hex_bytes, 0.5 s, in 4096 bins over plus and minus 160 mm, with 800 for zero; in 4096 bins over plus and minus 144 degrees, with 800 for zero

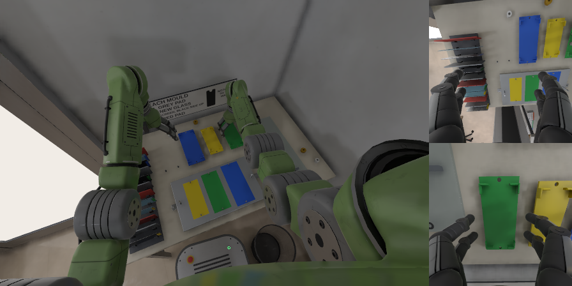R 86 770 564, 0 100 0, -93 0 -37, 89, tips 18 -53 146, 18 52 147, -18 52 147, -18 -52 147. L -217 570 377, 0 100 0, 97 0 26, 126, tips 18 74 147, 18 -74 147, -18 -74 147, -18 74 147. Base. Head -15 58. Camera 819, 0 85 53, 100 0 0

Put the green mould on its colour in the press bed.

7F57F391A8008018074AE800800800800800800800800800800800800804800802800800800000800800800800800800800800800800800800800800800800800
